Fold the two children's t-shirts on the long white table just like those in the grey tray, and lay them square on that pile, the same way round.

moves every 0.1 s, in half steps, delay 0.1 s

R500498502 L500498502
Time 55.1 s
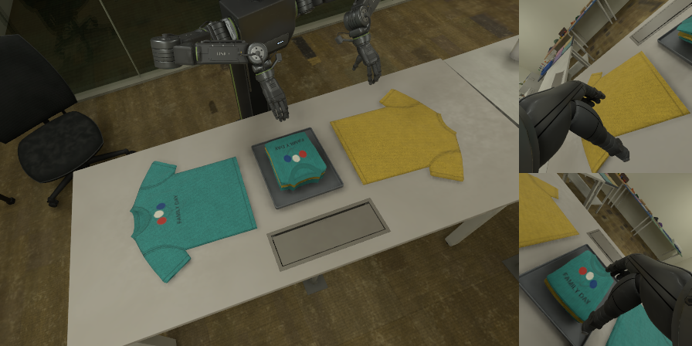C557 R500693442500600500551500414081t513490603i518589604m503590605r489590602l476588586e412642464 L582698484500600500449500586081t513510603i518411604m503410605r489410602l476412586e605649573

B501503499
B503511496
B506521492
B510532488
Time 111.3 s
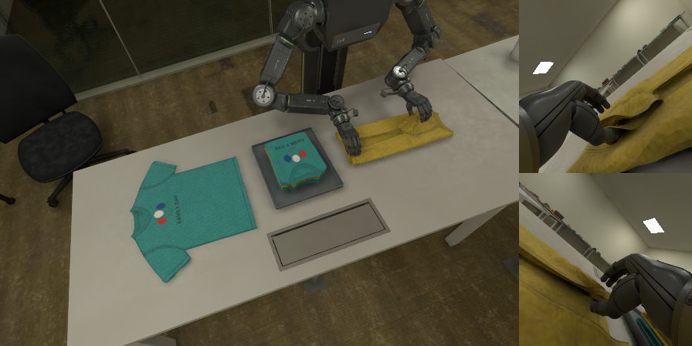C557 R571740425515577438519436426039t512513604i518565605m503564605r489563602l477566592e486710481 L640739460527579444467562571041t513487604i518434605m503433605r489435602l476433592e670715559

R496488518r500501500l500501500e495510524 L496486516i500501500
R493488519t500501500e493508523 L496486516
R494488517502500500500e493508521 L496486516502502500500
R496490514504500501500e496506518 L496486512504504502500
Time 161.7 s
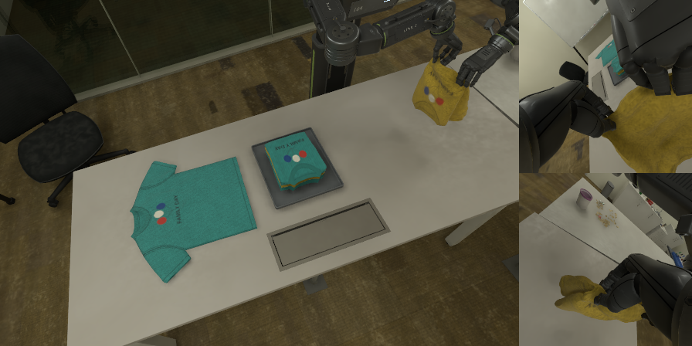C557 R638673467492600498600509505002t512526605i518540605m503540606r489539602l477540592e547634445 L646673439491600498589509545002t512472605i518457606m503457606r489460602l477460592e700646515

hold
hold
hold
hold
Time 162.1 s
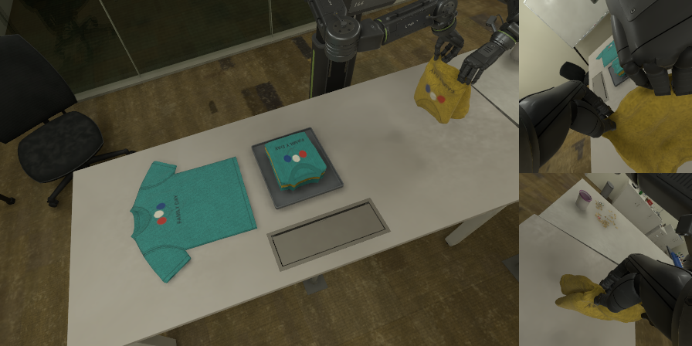C557 R639671467492600498600509505002t512526605i518540605m503540606r489539602l477540592e547632446 L646671439491600498589509545002t512472605i518457606m503457606r489460602l477460592e700643516

hold
hold
hold
hold
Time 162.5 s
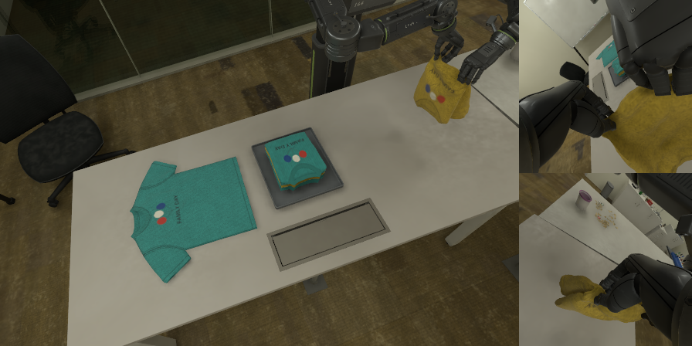C557 R638671467492600498600509505002t512526605i518540605m503540606r489539602l477540592e547632446 L646671439491600498589509545002t512472605i518457606m503457606r489460602l477460592e700643516

hold
hold
hold
hold
B500499501
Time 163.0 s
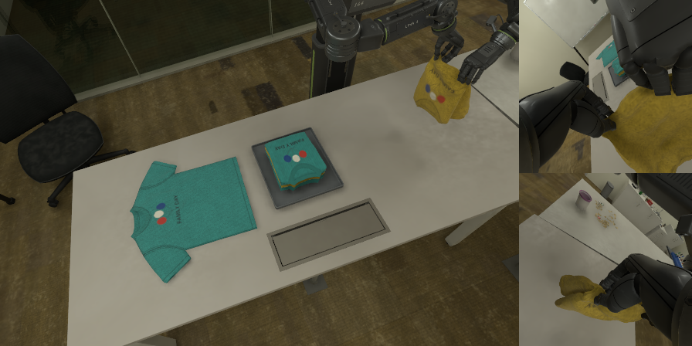C557 R639671467492600498600509505002t512526605i518540605m503540606r489539602l477540592e547632446 L646671439491600498589509545002t512472605i518457606m503457606r489460602l477460592e700643516

B499495503
B496488507
B494480512
B493473517
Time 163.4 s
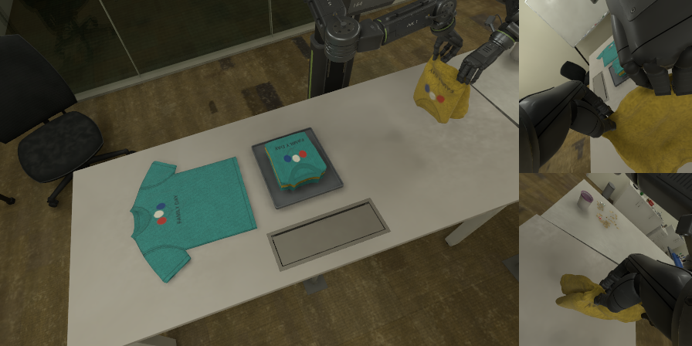C557 R637671468491600498599509506002t512526605i518540605m503540606r489539602l477540592e546632445 L645672440491600498588509546002t512472605i518457606m503457606r489460602l477460592e698643517

B491466521
B489460525
B488454528
B487449531
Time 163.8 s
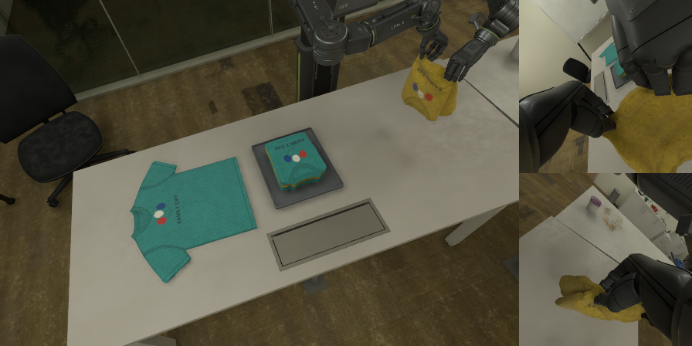C557 R626671471492600497599509513002t512526605i518540605m503540606r489539602l477540592e538632442 L636671444491600497585509552002t512472605i518457606m503457606r489460602l477460592e685643523

B486444534
B485440537
B484436539
B484434541
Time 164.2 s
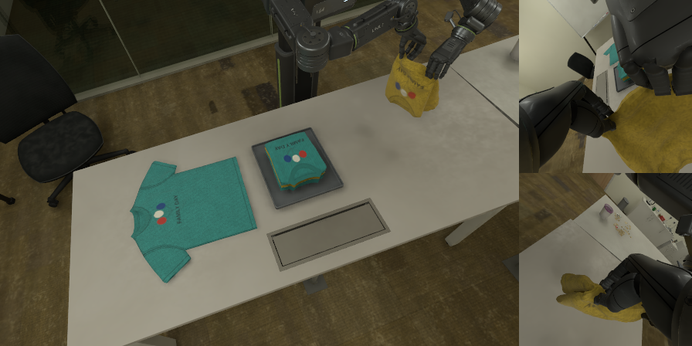C557 R609671474492600496597509523002t512526605i518540605m503540606r489539602l477540592e525632436 L622671448492600496579509561002t511472605i518457606m503457607r489460602l477460592e664643532

B483432542
B483431543
B483430543
B483430543
